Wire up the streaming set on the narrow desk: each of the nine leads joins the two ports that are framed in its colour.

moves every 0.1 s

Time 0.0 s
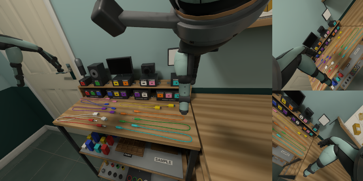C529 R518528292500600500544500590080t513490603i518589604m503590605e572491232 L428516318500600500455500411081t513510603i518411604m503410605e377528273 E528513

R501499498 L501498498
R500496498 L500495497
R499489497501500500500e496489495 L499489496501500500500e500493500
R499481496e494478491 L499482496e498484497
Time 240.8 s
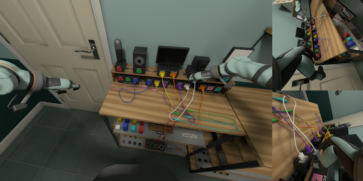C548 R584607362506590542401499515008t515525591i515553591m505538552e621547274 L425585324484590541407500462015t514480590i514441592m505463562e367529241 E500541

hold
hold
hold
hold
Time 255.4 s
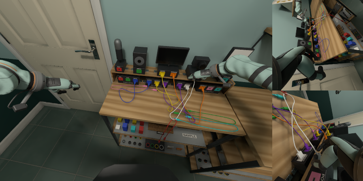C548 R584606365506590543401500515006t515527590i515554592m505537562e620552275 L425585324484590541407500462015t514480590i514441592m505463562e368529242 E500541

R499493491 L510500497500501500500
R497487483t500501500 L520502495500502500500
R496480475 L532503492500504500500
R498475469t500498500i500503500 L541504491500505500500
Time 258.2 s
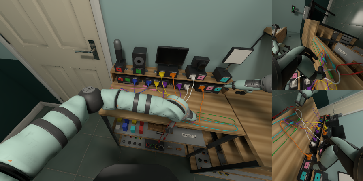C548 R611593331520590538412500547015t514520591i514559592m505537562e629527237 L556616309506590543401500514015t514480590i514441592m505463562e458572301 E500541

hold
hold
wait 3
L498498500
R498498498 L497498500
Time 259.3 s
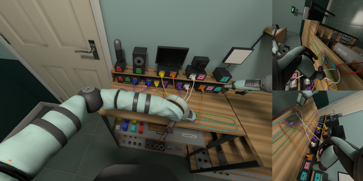C548 R611593331520590538412500547015t514520591i514559592m505537562e629527237 L556617309506590544401500515015t514480590i514441592m505463562e457572302 E500541

L493520495506500499500t501494499i501506498m500500499
L492527496508500499500t500498500i500503500m500500501
L493530497508500498500t500495499i501505498m500500499
L495527501506500499500t501489496i502510495m500500498
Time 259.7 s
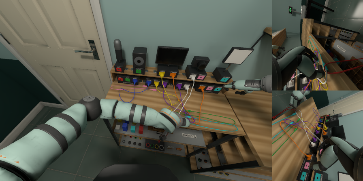C548 R611593331520590538412500547015t514520591i514559592m505537562e629527237 L553628308508585552401500514010t514476590i515445591m505463562e455581299 E500541

L497522505t500501500i500501500m499500500
L499515506t500496499i500505499m500500499
L499509505t499506502i498494503m500500502
hold
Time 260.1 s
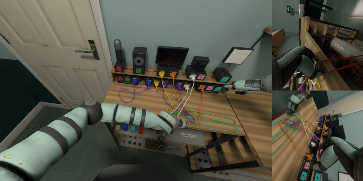C548 R611593331520590538412500547015t514520591i514559592m505537562e629527237 L553636311508584554401500514005t514473589i515448590m505463562e454585297 E500541

L499500500i499495502
Lt500502501
hold
L499498499
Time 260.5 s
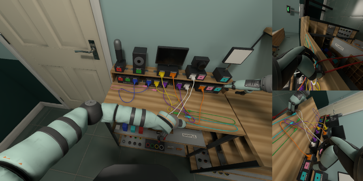C548 R611593331520590538412500547015t514520591i514559592m505537562e629527237 L553636311508584554401500514010t514476591i514445592m505463563e454585297 E500541

hold
hold
hold
hold
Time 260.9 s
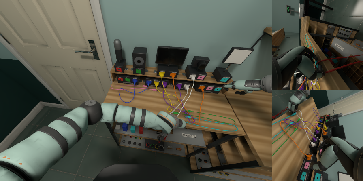C548 R611593331520590538412500547015t514520591i514559592m505537562e629527237 L553636311508584554401500514010t514476591i514445592m505463563e454585297 E500541

hold
hold
Lt500498500i500502500
Lt500495500i500505500
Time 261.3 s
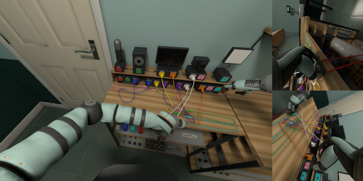C548 R611593331520590538412500547015t514520591i514559592m505537562e629527237 L553636311508584554401500514009t514476591i515446592m505463563e454585297 E500541

hold
Li500505500
Li500505500
Li501505500
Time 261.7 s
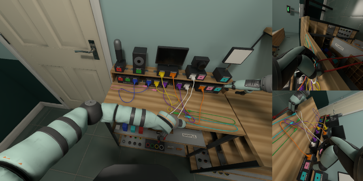C548 R611593331520590538412500547015t514520591i514559592m505537562e629527237 L553636311508584554401500514002t514472591i515451592m505463563e454585297 E500541

Lt500499500i501505500
Lt500497500i501505500
Lt500496500i500505499
Lt500496500i500505499
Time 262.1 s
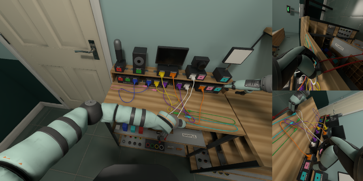C548 R611593331520590538412500547015t514520591i514559592m505537562e629527237 L553636311508584554401500514000t514469591i516456592m505463563e454585297 E500541

Lt500495500i501505498
Lt500495499i500501499
Lt501497498i501504497m500500499
Lt501494496i501508495m500500497
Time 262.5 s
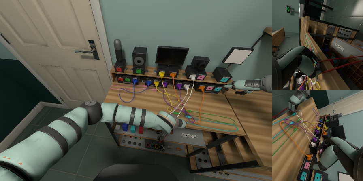C548 R611593331520590538412500547015t514520591i514559592m505537562e629527237 L553636311508584554401500514000t515468591i516456593m505463562e454585297 E500541

Lt501492495i502510494
Lm500500497
Lm500500497
hold
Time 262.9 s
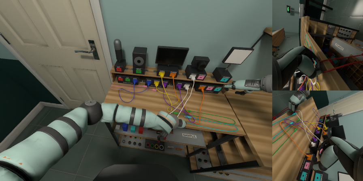C548 R611593331520590538412500547015t514520591i514559592m505537562e629527237 L553636311508584554401500514000t515468591i516457592m505463558e454585297 E500541

Lm500500497
hold
Lm500500497
hold
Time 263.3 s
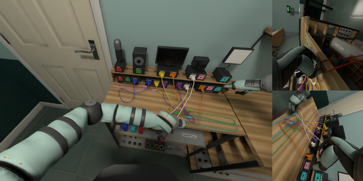C548 R611593331520590538412500547015t514520591i514559592m505537562e629527237 L553636311508584554401500514000t515468591i516457592m505463555e454585297 E500541

Lm500500498
Lm500499498
hold
hold
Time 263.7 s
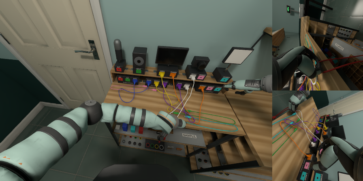C548 R611593331520590538412500547015t514520591i514559592m505537562e629527237 L553636311508584554401500514000t515468591i516457592m505462553e454585297 E500541

hold
hold
hold
hold
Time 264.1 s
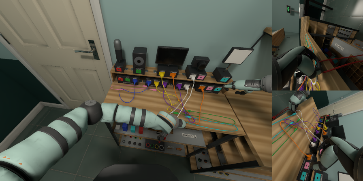C548 R611593331520590538412500547015t514520591i514559592m505537562e629527237 L553636311508584554401500514000t515468591i516457592m505462553e454585297 E500541

hold
hold
hold
hold
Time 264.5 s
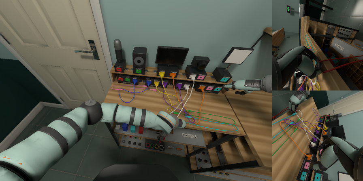C548 R611593331520590538412500547015t514520591i514559592m505537562e629527237 L553636311508584554401500514000t515468591i516457592m505462553e454585297 E500541

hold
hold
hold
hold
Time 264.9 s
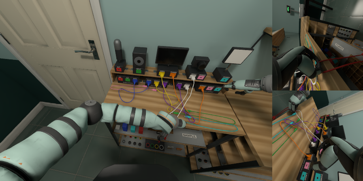C548 R611593331520590538412500547015t514520591i514559592m505537562e629527237 L553636311508584554401500514000t515468591i516457592m505462553e454585297 E500541

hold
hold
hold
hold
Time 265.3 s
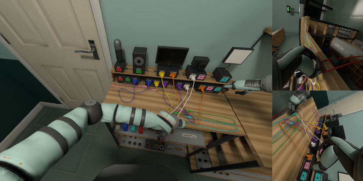C548 R611593331520590538412500547015t514520591i514559592m505537562e629527237 L553636311508584554401500514000t515468591i516457592m505462553e454585297 E500541

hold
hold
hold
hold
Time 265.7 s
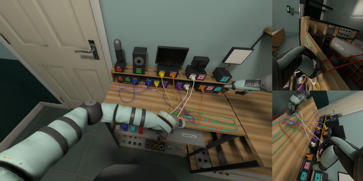C548 R611593331520590538412500547015t514520591i514559592m505537562e629527237 L553636311508584554401500514000t515468591i516457592m505462553e454585297 E500541

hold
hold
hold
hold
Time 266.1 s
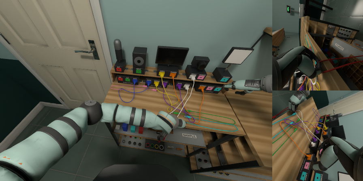C548 R611593331520590538412500547015t514520591i514559592m505537562e629527237 L553636311508584554401500514000t515468591i516457592m505462553e454585297 E500541

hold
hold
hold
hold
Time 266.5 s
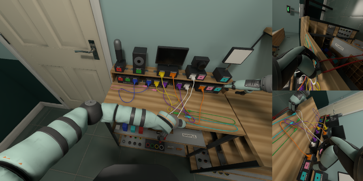C548 R611593331520590538412500547015t514520591i514559592m505537562e629527237 L553636311508584554401500514000t515468591i516457592m505462553e454585297 E500541

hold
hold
L499493499500499500500
L498488500
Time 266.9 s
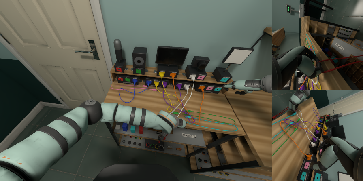C548 R611593331520590538412500547015t514520591i514559592m505537562e629527237 L553634311507584554401500514000t515468591i516457592m505462553e454585297 E500541

L497483501500498500500
L496477501500497499500
L496472501500496499500e499486507
L496469501500495500500
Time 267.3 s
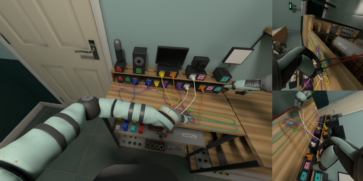C548 R611593331520590538412500547015t514520591i514559592m505537562e629527237 L551624312505584554400501509000t515468591i516457592m505462553e453581299 E500541

L496467502500495500500
L495467502500495500500
L495467502500495500500
L496468502500495500500
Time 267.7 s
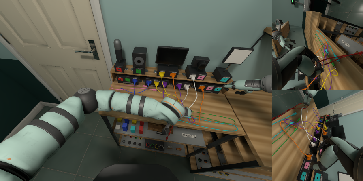C548 R611593331520590538412500547015t514520591i514559592m505537562e629527237 L550612313502584554400501502000t515468591i516457592m505462553e453574302 E500541

L496472501500496500500
L496475501500496500500
L497478501500497500500
L497482501500498500500
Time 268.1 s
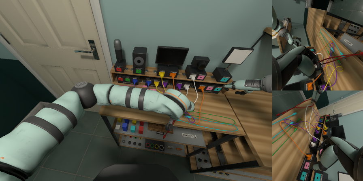C548 R611593331520590538412500547015t514520591i514559592m505537562e629527237 L548601314498584554400500496000t515468591i516457592m505462553e453568304 E500541

L497485500501498500500
L498489499500498500500
L499493499
L499496499
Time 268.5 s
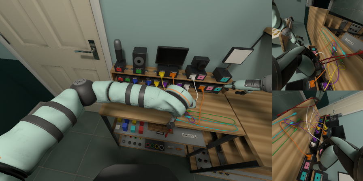C548 R611593331520590538412500547015t514520591i514559592m505537562e629527237 L548597314497584554400500494000t515468591i516457592m505462553e454565304 E500541

hold
hold
hold
hold
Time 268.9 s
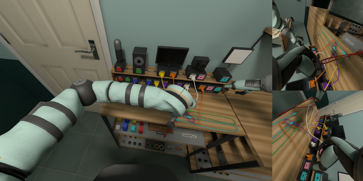C548 R611593331520590538412500547015t514520591i514559592m505537562e629527237 L548597314497584554400500494000t515468591i516457592m505462553e454565304 E500541

hold
hold
hold
hold
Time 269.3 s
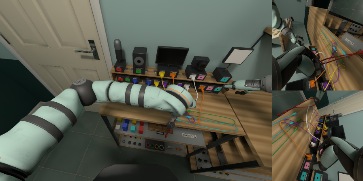C548 R611593331520590538412500547015t514520591i514559592m505537562e629527237 L548597314497584554400500494000t515468591i516457592m505462553e454565304 E500541

hold
hold
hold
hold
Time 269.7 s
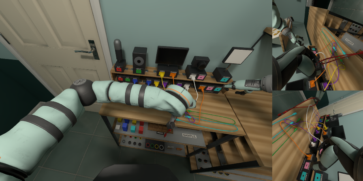C548 R611593331520590538412500547015t514520591i514559592m505537562e629527237 L548597314497584554400500494000t515468591i516457592m505462553e454565304 E500541

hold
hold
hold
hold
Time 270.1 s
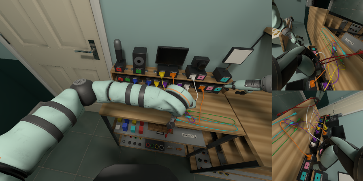C548 R611593331520590538412500547015t514520591i514559592m505537562e629527237 L548597314497584554400500494000t515468591i516457592m505462553e454565304 E500541

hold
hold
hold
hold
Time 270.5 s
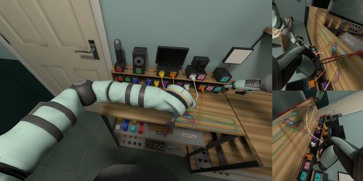C548 R611593331520590538412500547015t514520591i514559592m505537562e629527237 L548597314497584554400500494000t515468591i516457592m505462553e454565304 E500541

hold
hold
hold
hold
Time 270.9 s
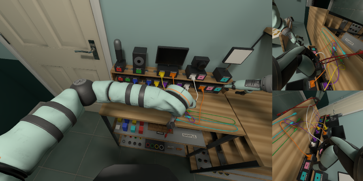C548 R611593331520590538412500547015t514520591i514559592m505537562e629527237 L548597314497584554400500494000t515468591i516457592m505462553e454565304 E500541

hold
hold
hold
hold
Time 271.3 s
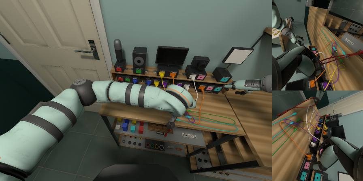C548 R611593331520590538412500547015t514520591i514559592m505537562e629527237 L548597314497584554400500494000t515468591i516457592m505462553e454565304 E500541

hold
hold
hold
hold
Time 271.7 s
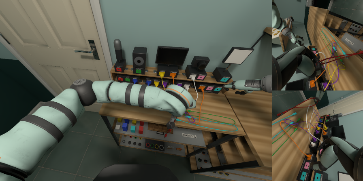C548 R611593331520590538412500547015t514520591i514559592m505537562e629527237 L548597314497584554400500494000t515468591i516457592m505462553e454565304 E500541

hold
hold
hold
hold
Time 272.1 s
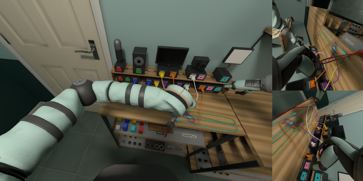C548 R611593331520590538412500547015t514520591i514559592m505537562e629527237 L548597314497584554400500494000t515468591i516457592m505462553e454565304 E500541

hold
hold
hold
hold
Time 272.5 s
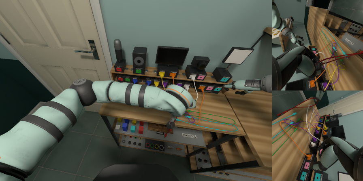C548 R611593331520590538412500547015t514520591i514559592m505537562e629527237 L548597314497584554400500494000t515468591i516457592m505462553e454565304 E500541

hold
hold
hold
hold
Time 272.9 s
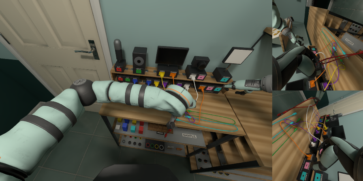C548 R611593331520590538412500547015t514520591i514559592m505537562e629527237 L548597314497584554400500494000t515468591i516457592m505462553e454565304 E500541

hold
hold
L498492500501499500500
L498485500501498500500
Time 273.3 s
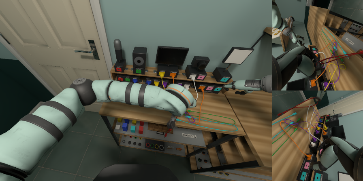C548 R611593331520590538412500547015t514520591i514559592m505537562e629527237 L548595315497584554400500493000t515468591i516457592m505462553e454565304 E500541

L497480501501497500500
L497475501501496501500
L496469502502496501500
L496465502502495500500
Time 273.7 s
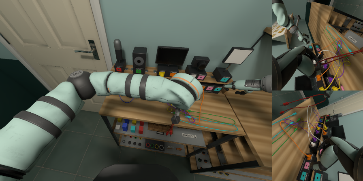C548 R611593331520590538412500547015t514520591i514559592m505537562e629527237 L547584316493583556401500487000t515468591i516457592m505462553e455558305 E500541

L496463502502495500500
L496463503502495500500
L496463503502494500500
L496463502502494501500
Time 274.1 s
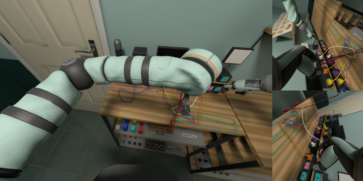C548 R611593331520590538412500547015t514520591i514559592m505537562e629527237 L545568317488581557402500479000t515468591i516457592m505462553e457547305 E500541

L495463502502494501500
L495463502502493500500
L495463502502493501500
L495464503502493501500
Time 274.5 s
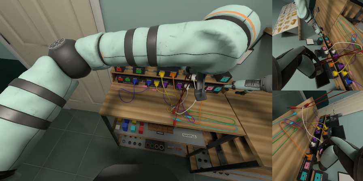C548 R611593331520590538412500547015t514520591i514559592m505537562e629527237 L543553319481580557405499469000t515468591i516457592m505462553e459534304 E500541

L495465502503493500500
L495467502503494500500
L495470502502494501500
L496474502501495501500
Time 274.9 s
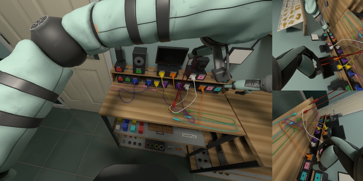C548 R611593331520590538412500547015t514520591i514559592m505537562e629527237 L541540320474578558408499460000t515468591i516457592m505462553e460523301 E500541

L497479501501496500500
L497482500502496500500
L497485500502497500500
L497489500501498500500
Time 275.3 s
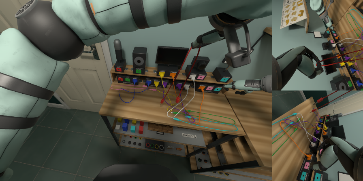C548 R611593331520590538412500547015t514520591i514559592m505537562e629527237 L541533321471577558410500456000t515468591i516457592m505462553e461517298 E500541

hold
hold
hold
hold
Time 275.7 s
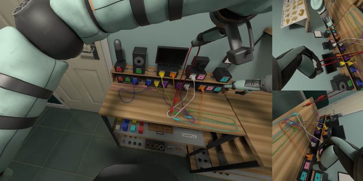C548 R611593331520590538412500547015t514520591i514559592m505537562e629527237 L540532321471577558411500455000t515468591i516457592m505462553e462517298 E500541

hold
hold
hold
L498498498
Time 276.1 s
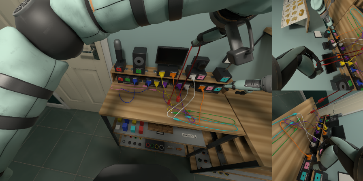C548 R611593331520590538412500547015t514520591i514559592m505537562e629527237 L541532321471577558410500455000t515468591i516457592m505462553e462517298 E500541

hold
hold
hold
hold
